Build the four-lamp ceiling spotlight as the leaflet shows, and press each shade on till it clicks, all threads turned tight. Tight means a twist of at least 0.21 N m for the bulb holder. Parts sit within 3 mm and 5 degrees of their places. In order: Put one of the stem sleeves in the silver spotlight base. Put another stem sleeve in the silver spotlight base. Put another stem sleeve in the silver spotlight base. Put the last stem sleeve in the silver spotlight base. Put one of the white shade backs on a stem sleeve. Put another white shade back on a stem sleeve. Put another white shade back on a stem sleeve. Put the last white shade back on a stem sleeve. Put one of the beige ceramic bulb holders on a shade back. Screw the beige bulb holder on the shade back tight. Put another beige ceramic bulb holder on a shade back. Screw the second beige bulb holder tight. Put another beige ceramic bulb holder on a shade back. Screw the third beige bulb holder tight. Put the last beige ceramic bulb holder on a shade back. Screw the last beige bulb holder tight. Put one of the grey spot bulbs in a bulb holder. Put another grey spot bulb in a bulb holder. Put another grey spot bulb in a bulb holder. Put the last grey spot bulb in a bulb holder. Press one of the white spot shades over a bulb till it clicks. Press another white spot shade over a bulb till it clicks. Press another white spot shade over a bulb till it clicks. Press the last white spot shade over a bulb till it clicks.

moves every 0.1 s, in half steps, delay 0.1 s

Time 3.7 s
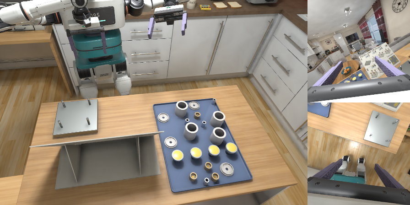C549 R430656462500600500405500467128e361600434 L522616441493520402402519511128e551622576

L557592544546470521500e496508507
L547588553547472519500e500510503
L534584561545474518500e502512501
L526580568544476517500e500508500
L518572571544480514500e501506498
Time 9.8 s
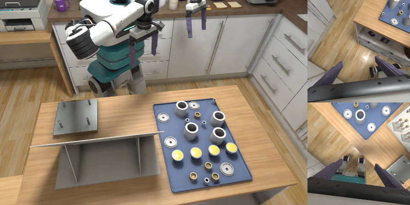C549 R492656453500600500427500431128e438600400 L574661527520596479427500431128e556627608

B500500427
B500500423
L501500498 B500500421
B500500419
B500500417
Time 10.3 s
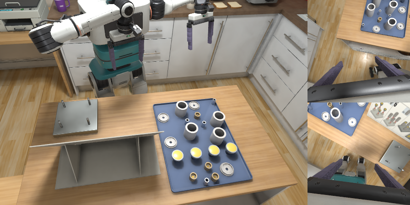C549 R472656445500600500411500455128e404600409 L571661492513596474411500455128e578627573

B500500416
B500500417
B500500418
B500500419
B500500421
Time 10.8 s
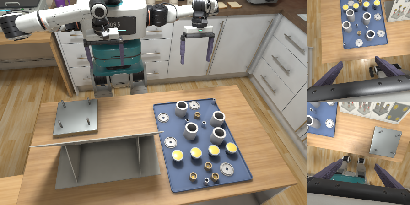C549 R448656442500600500401500485128e373600429 L557661456504596471401500485128e589627531

B500500424
B500500428
B500500432
B500500436
B500500441
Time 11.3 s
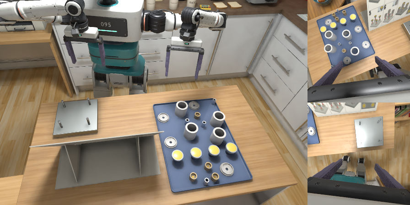C549 R427656446500600500401500512128e352600454 L536661429496596471401500513128e587627494

B500500447
B500500453
L502500501 B500500459
B500500466
B500500474
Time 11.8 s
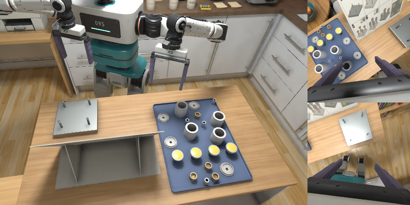C549 R414656451500600500405500530128e342600472 L518661415491596472405500531128e581627472

B500500481
R501500498 B500500488
L502500501
hold
hold
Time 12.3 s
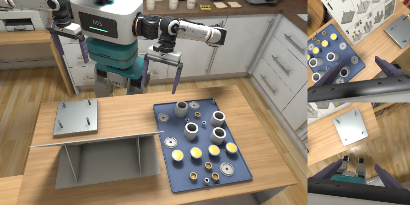C549 R411656453500600500406500535128e341600476 L513661412490596472406500535128e579627467

hold
R497500500 L503502500500500500460
R484500510 L514510496507498498460
R469500521 L529522494512496495460
R447500531 L546536487515496495500
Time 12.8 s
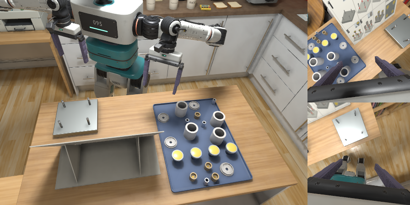C549 R409656455500600500406500535128e337600479 L516663412491597476406500534122e579626467

R429500542 L562546480512496495460
R419500551 L573552476512496495460
R412500553e436524593 L578556477514498493463
R412500553e442526601 L579560476514498493500
R412500553e451530606 L579560476512496495500
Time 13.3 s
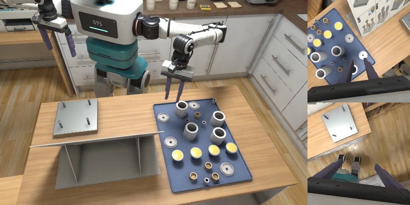C549 R389656467501600499406501535128e321607502 L534676406496599489405500532034e580625473

R416500552 L575556477514496496500
R424500545 L565550480512496495500
R442500534 L546542484510498495500
R462500523 L528530489
R480500511 L512516495
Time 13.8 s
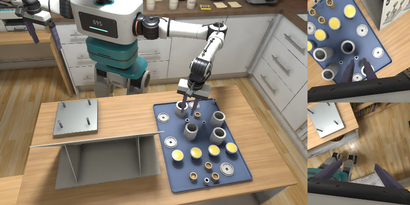C549 R370656479501600499406501535128e314616524 L550690401499600500404499529034e580625470

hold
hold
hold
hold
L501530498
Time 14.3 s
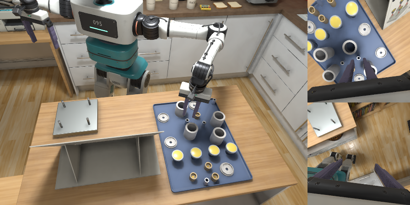C549 R368656480500600500406500535128e314616525 L551691400500600500404500529034e580625470

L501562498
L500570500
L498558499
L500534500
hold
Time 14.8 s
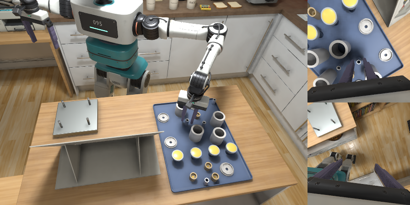C549 R368656480500600500406500535128e314616525 L551705400500600500404500529034e579625468

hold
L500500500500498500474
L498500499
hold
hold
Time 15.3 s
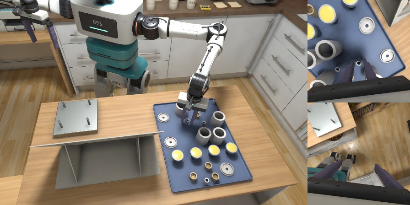C549 R368656480500600500406500535128e314616525 L551706400500600500404500528028e579625468

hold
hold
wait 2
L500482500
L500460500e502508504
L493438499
